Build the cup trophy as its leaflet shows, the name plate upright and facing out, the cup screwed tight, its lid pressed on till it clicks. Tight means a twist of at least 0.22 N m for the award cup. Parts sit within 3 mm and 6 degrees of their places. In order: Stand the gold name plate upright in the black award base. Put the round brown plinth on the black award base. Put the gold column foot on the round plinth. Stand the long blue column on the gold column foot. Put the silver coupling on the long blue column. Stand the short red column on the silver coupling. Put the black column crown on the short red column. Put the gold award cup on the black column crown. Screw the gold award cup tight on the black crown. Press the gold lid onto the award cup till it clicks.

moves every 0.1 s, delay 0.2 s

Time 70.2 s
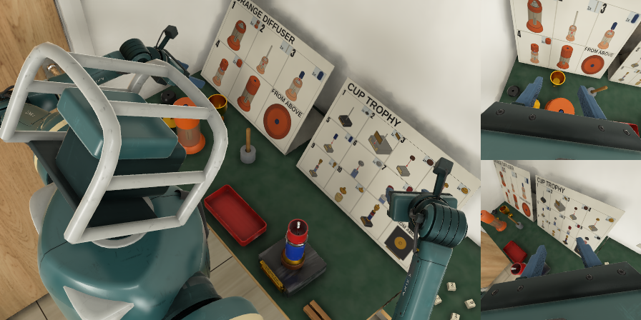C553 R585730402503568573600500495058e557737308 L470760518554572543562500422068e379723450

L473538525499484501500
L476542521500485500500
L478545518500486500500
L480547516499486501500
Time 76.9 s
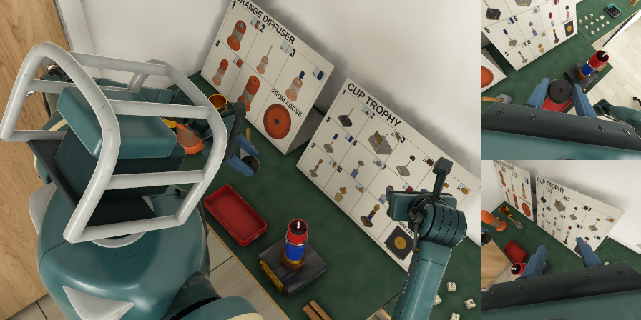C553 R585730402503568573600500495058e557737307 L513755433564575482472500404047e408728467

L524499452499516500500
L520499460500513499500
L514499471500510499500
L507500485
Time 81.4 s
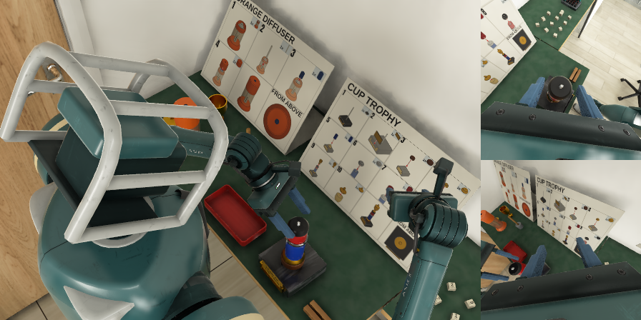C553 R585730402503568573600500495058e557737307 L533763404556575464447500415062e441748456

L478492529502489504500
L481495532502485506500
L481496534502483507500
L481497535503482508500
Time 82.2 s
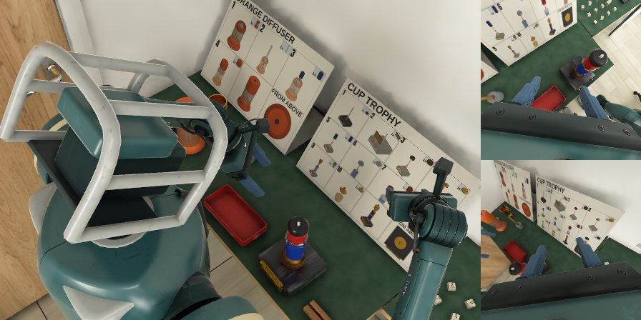C553 R585730402503568573600500495058e557737307 L514757434552585493487500401076e420734467

L485505543500483508500
L485507544500482508500
L486508545499482508500
L487509547499482507500
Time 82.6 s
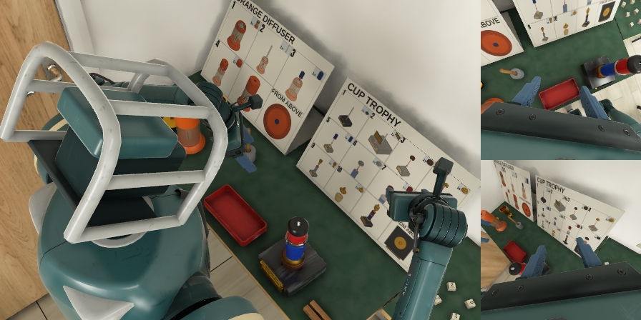C553 R585730402503568573600500495058e557737307 L507759452542591505513500401076e414728469

L487510547498482507500
L488511546497482507500
L488512546497482507500
L487514546497482507500
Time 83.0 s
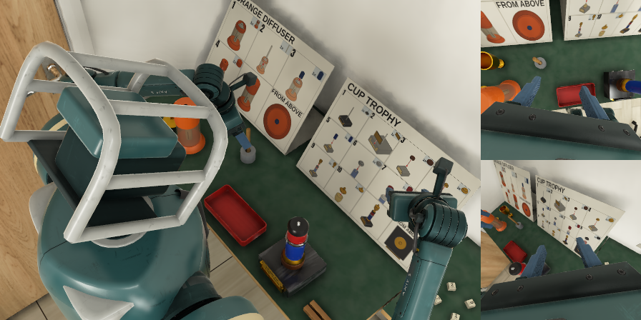C553 R585730402503568573600500495058e557737307 L502763472529595511539499408076e412725470

L486516545497482507500
L487518543496482506500
L487521542496482506500
L486523541495483505500
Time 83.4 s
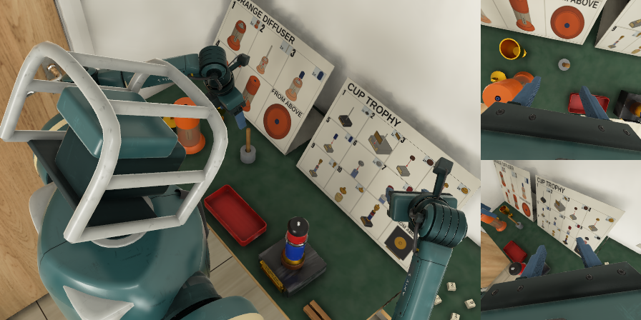C553 R585730402503568573600500495058e557737307 L496770492516598512563499422076e414725471

L486525540495483505500
L486526540495482505500
L486527539495482504500
L486527538495483503500
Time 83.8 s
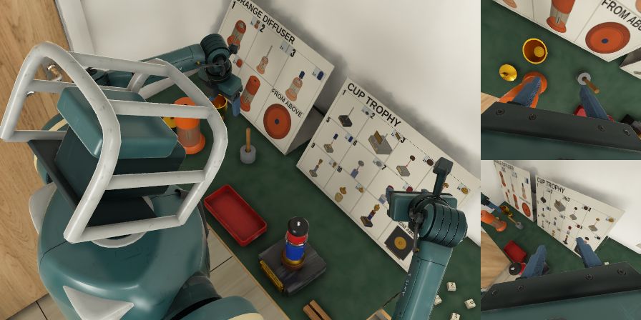C553 R584730402503568573600500495058e557737307 L490781510506600507581499441076e421727471

L489523531496485503500
L492518523497489502500
L496510513498494501500
hold
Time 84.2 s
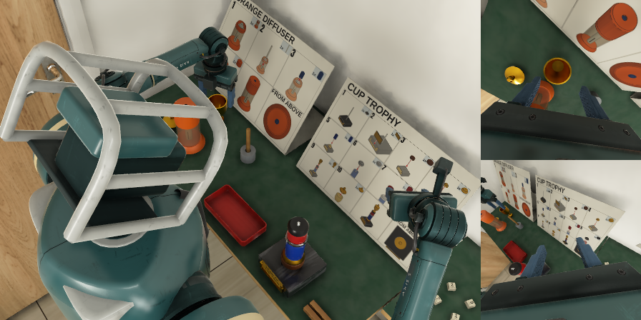C553 R585730402503568573600500495058e557737307 L486790522501600500591499459076e429729471

hold
hold
L500511503501500500500
L501523505
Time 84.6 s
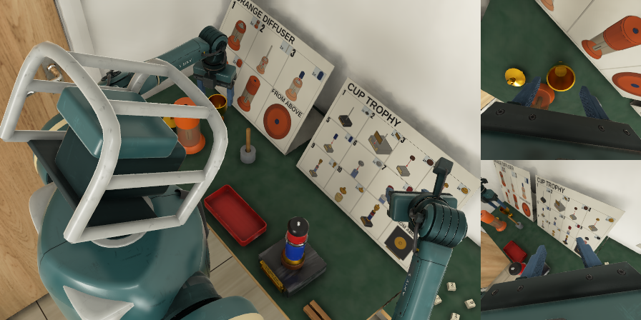C553 R585730402503568573600500495058e557737307 L485792524500600499593499462076e433729471

L502527505
L502524504
L501514503
hold
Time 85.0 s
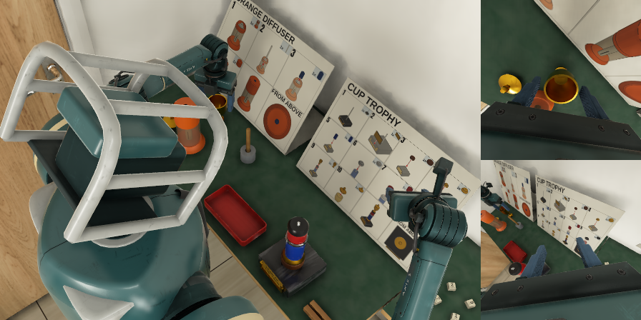C553 R585730402503568573600500495058e557737307 L485802526500600500593500462076e438731470

hold
L500500500501500500460
L500500500500500500460
L500500499500500500460
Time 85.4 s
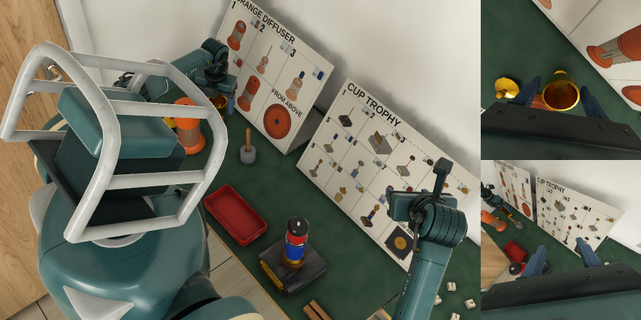C553 R585730402503568573600500495058e557737307 L485803526500600500593500462076e439731470

L500500499500500500460
L500500500500500500490
L500500500500500500490
L500500500500500500490
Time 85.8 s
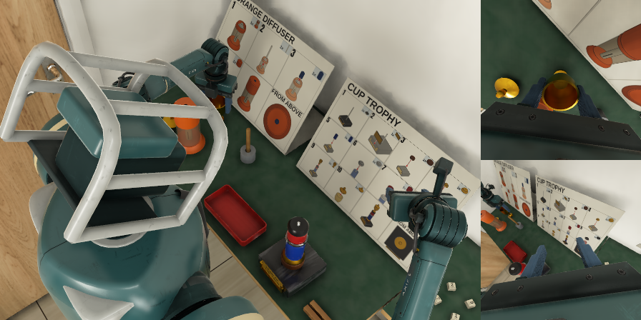C553 R585730402503568573600500495058e557737307 L485803526500600500593500462057e439731469

hold
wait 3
L500487500
L501475499
L503468496500502500500e489496503
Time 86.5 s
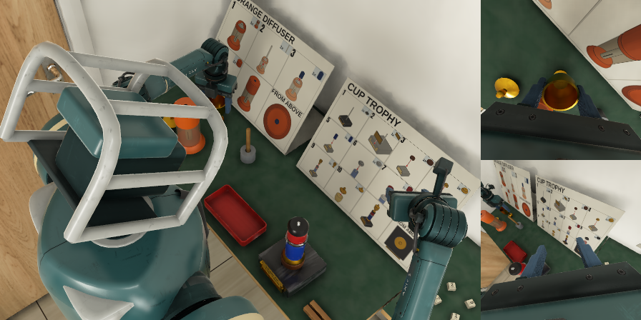C553 R585730402503568573600500495058e557737307 L486801526500600500593500462057e438731470

L508467490500505500500
L513464482500509500500
L518462475500511500500
L521461472500513500500
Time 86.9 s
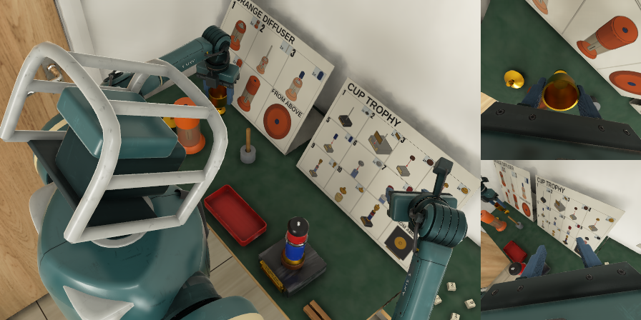C553 R585730402503568573600500495058e557737308 L489787522500600501590500455057e433728471

L522461470499513501500
L521462468499513501500
L519464465499512500500
L518467461500511499500e502491505
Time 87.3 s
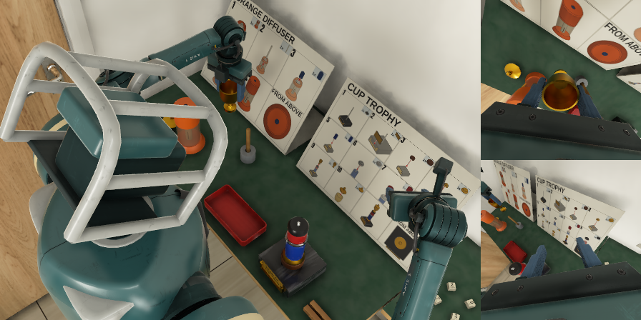C553 R585730402503568573600500495058e557737308 L498770509499600501579501439057e433726473

L516471457500510500500e500484507
L514475454499508500500e500480508
L512478452499507500500e501479508
L510482450499506500500e503481507
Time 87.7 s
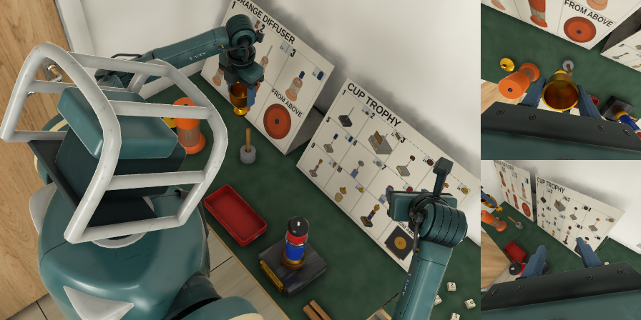C553 R585729402503568573600500495058e557737308 L504757491500600501570501428057e433720475

L509484449499505500500e507484505
L508486448499504500500e511488503
L508488447499504500500e514487503
L507490446499504500500e517486503
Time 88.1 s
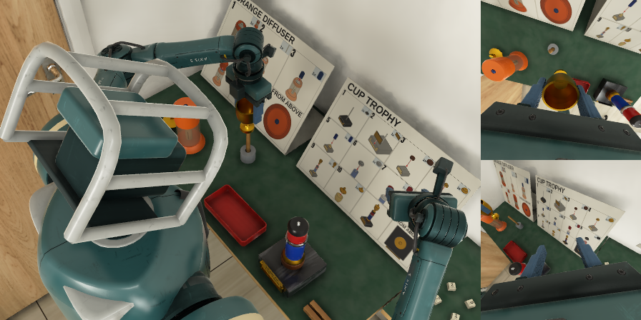C553 R585730402503568573600500495058e557737308 L508750469500600501564501423057e435713477

L507491446499504500500e521486502
L508492446499504500500e527490499
L509492447499505500500e532489497
L510493447500506500500e536488495
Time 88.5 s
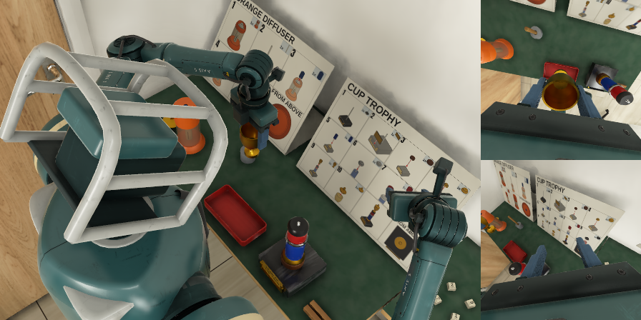C553 R585730402503568573600500495058e557737308 L511747446500600501559500419057e444708478

L512494447500506500500e539485493
L515495449499507500500e543490487
L519497450499510500500e545497482
L523499453500512500500e546494478
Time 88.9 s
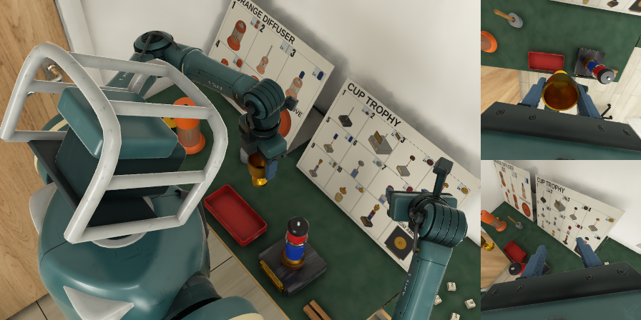C553 R585730402503568573600500495058e557737308 L516744424500600501551501414057e462703474

L526501456500513500500e544488476
L523502464500512499500e534491479
L518502473499510499500e525498481
L510501486e513501489
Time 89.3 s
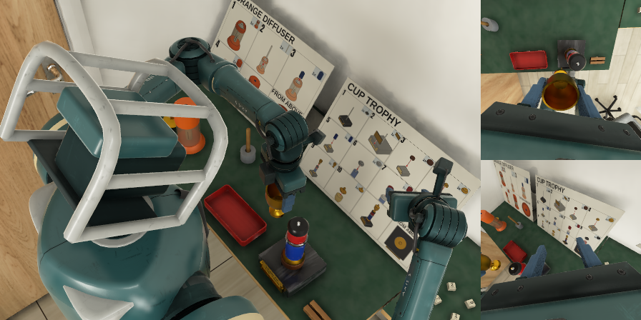C553 R585730402503568573600500495058e557737308 L526745405500600501534501406057e480699464

Le503499498
L500500500500500500500
hold
L501499501
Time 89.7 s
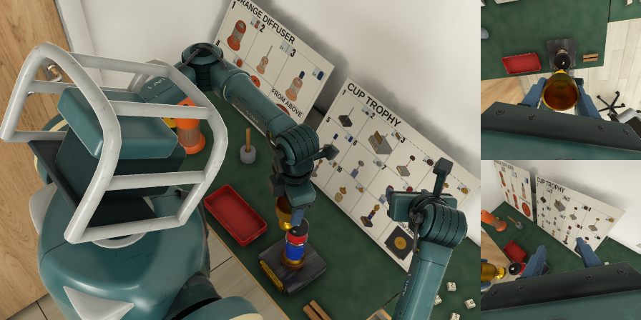C553 R585730402503568573600500495058e557737308 L528745402500600500530500405057e483699461

L510499504
L518499507
L517499506
L511499503
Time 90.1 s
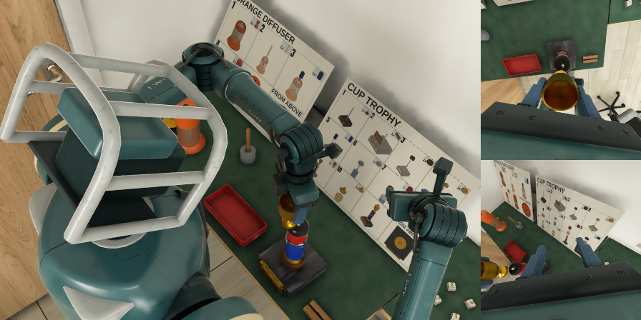C553 R585730402503568573600500495058e557737308 L532745403500600500530500405057e484699460

L505502502
L501505501
L500507500
L500507500
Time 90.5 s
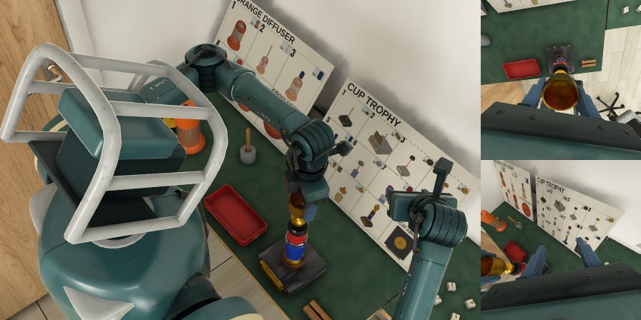C553 R585730402503568573600500495058e557737308 L535746404500600500530500405057e485699460

L500506500
L500505500
L500503500
hold
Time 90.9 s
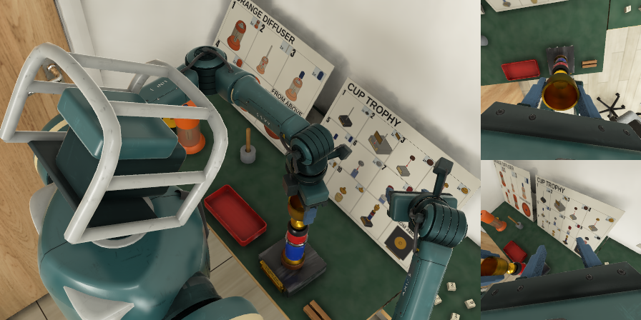C553 R585730402503568573600500495058e557737308 L535748404500600500530500405057e485701460

hold
L499501500
L500503500
hold
hold
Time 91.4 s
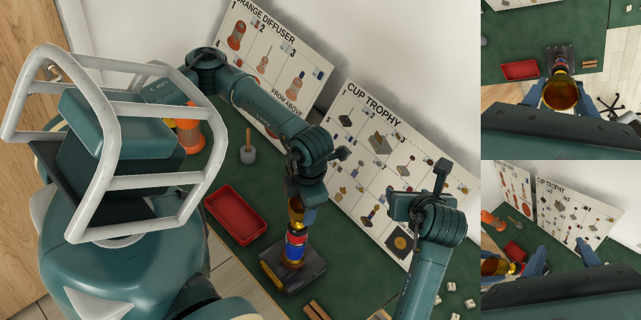C553 R585730402503568573600500495058e557737308 L535749404500600500530500405057e485701460

hold
L500502500500523500500
L500502500501546500500
L500502500501554500500
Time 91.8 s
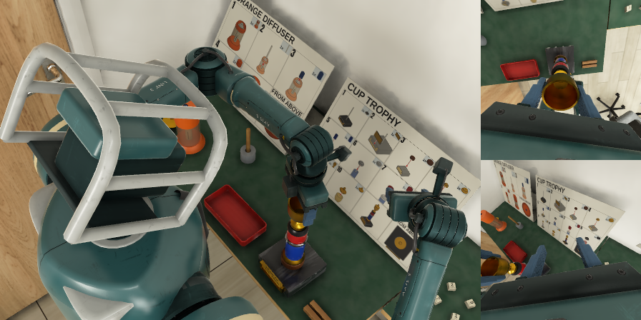C553 R584730402503568573600500495058e557737308 L535749404500600500518500402057e485701460

L500502500501555500500
L500503500501555500500
L499503500501555500500
L499503501501555499500
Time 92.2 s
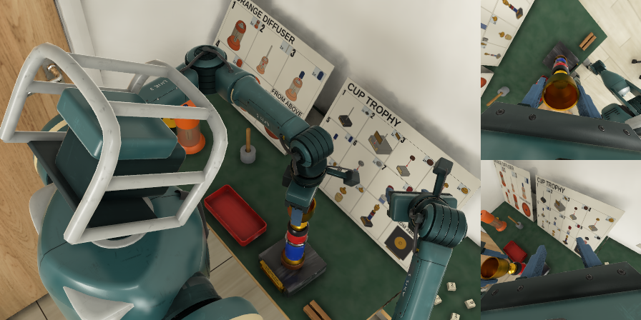C553 R584730402503568573600500495058e557737308 L535749403500600500441500419057e485699460

L499503501501554499500
L500503501501541499500
L500503501501527499500
L500503501501520499500
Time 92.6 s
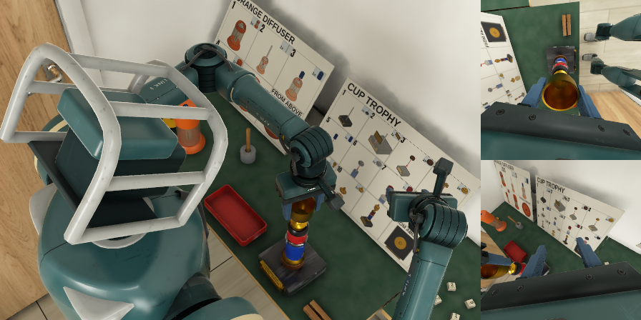C553 R584730402503568573600500495058e557737308 L534749403500600499402500478057e485698460

L500503501501519499500
L500503501501519499500
L500503501501519499500
L500503501501519499500
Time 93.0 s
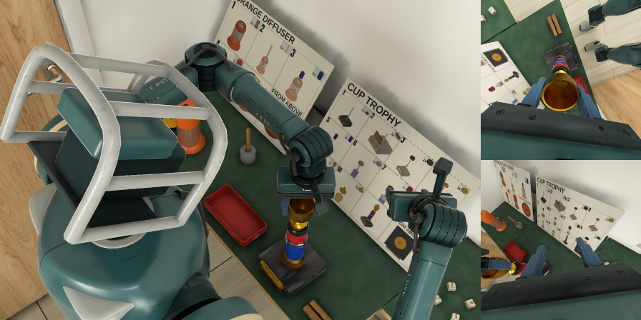C553 R584730402503568573600500495058e557737308 L534749403500600500400500507057e485698460

L500500500500497500500
hold
hold
hold
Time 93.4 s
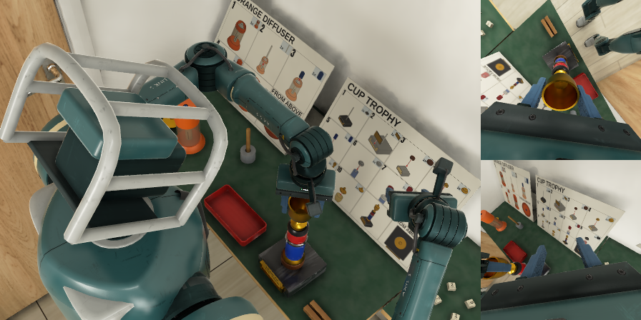C553 R585730402503568573600500495058e557737308 L534749403500600500401500512057e485698460

hold
L500501500500502500500
L500501500500505500500
L500502500500506500500
L500503500500505500500
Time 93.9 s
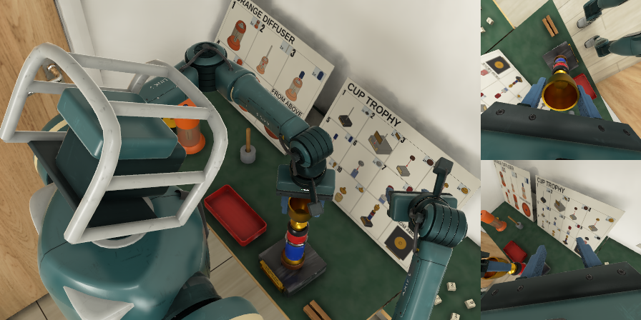C553 R584729402503568573600500495058e557737308 L534749403500600500401500515057e485698460

L500503500500504500500
hold
hold
L500503500500522500500
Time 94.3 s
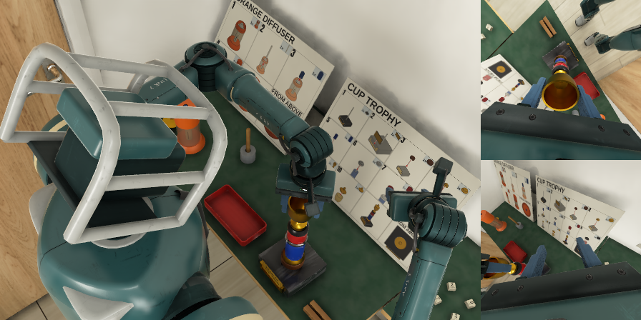C553 R584730402503568573600500495058e557737308 L534749403500600500402500520057e485698460

L499503501500545500500
L499503501500554500500
L500503501500554500500
L500503501500554500500
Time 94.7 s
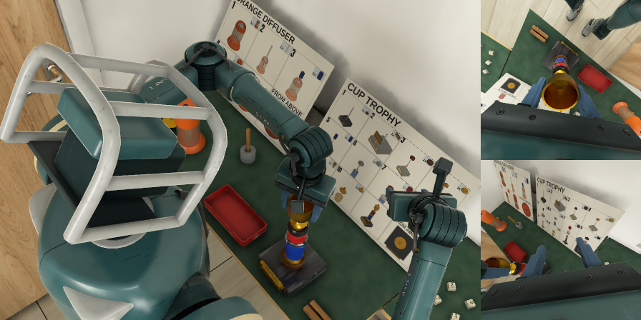C553 R584730402503568573600500495058e557737308 L534749403499600500419500558057e485698460

L500503501500555500500
L500503502500555500500
L500503502500553500500
L500503501500540500500
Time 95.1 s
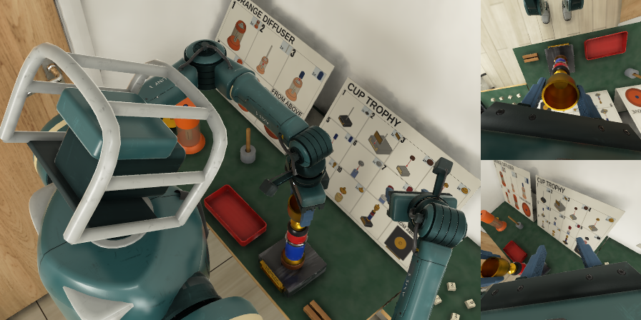C553 R584730402503568573600500495058e557737308 L534749404499600500485500599057e485697460

L501503501500526500500
L501503501500520500500
L501503501500519500500
L501503501500518500500
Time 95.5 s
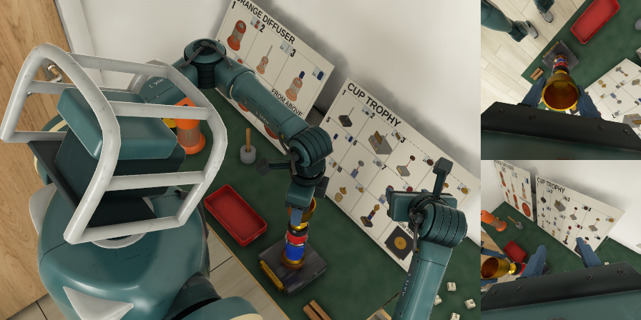C553 R584729402503568573600500495058e557737308 L534749404499600500541500591057e485696460

L501503501500517500500
L500503501500511500500
hold
hold
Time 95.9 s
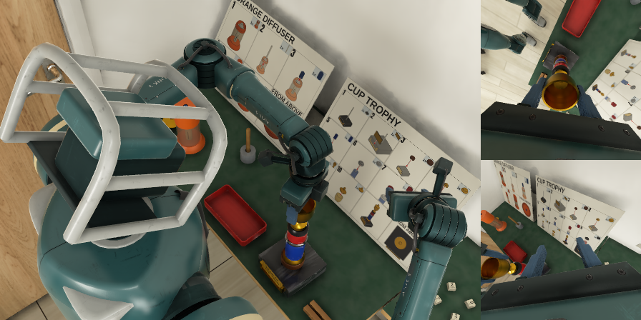C553 R584730402503568573600500495058e557737308 L534749404499600500560500580057e485696460

L500500500
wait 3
L500500500500500500514
L500500500500500500511
hold
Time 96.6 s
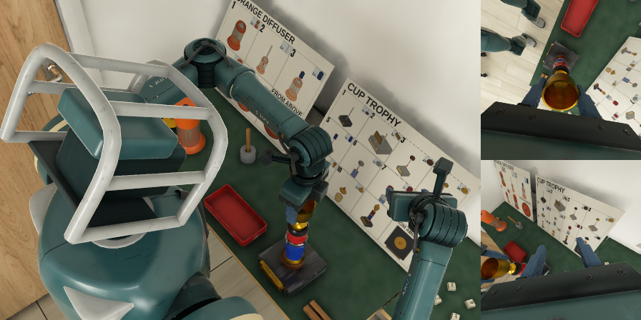C553 R585730402503568573600500495058e557737308 L534749404499600500561500580058e485696460

hold
L500500500500499500500
L500501500500482500500
L500502500500460500500
L500501500500448500500
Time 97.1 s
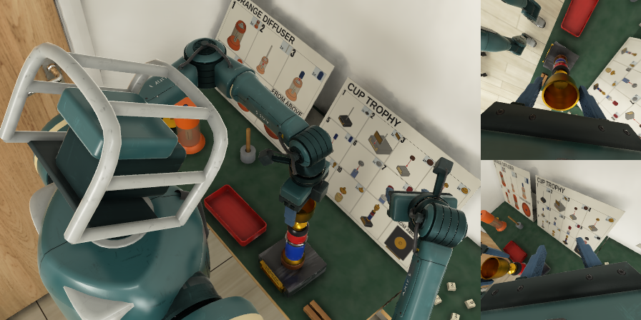C553 R585730402503568573600500495058e557737308 L534749404499600500552500585068e485696460

L500499499500445500500
L500499499500445500500
L500500499500445500500
L501500499500445500500
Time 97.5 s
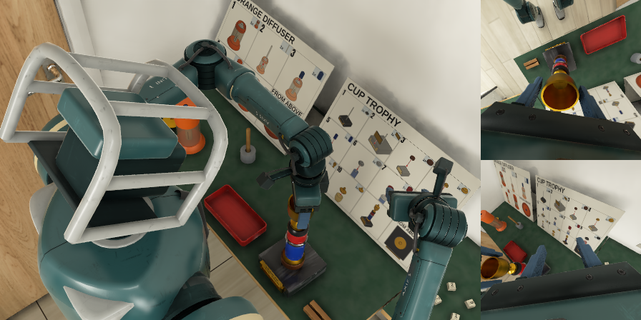C553 R585730402503568573600500495058e557737308 L534749404499600500475500597068e485697460

L501500499500445500500
L500500499500445500500
L500500499500444500500
L501500500500444500500
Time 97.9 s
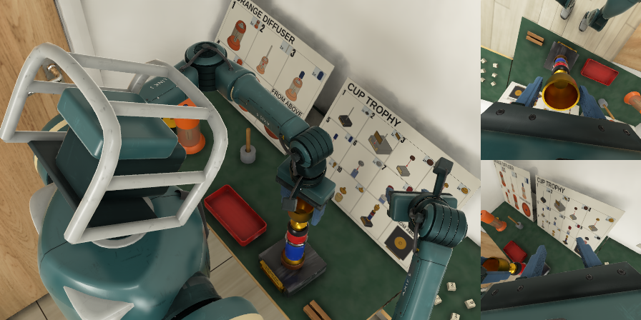C553 R585730402503568573600500495058e557737308 L534749403499600500412499548068e485698460

L501500500500445500500
L501500500500445500500
L501500500500445500500
L501500500500445500500
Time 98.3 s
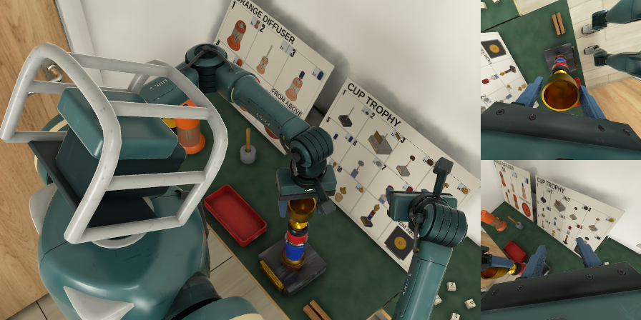C553 R585730402503568573600500495058e557737308 L534749403499600500405499468068e485699460

L501500501500445500500
L501500501500445500500
L500500501500445500500
L500500501500445500500
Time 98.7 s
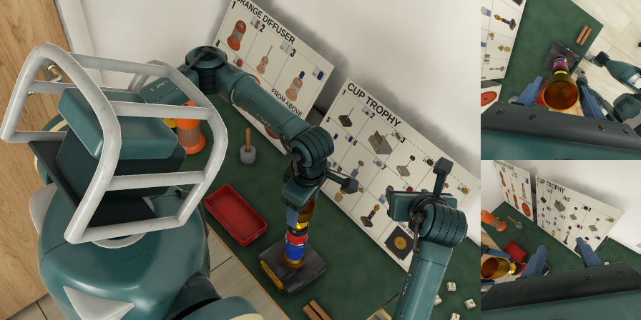C553 R585730402503568573600500495058e557737308 L535749404500600499459499409068e485700460

L500500501500445500500
L500501501500444500500
L500501501500444500500
L500500501500445501500
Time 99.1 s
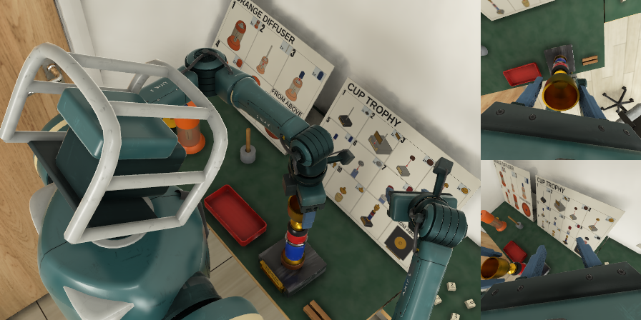C553 R585730402503568573600500495058e557737308 L535749404500600500539500408068e485702460

L499500501500445501500
L499500500500445500500
L499500500500445500500
L499500500500445500500
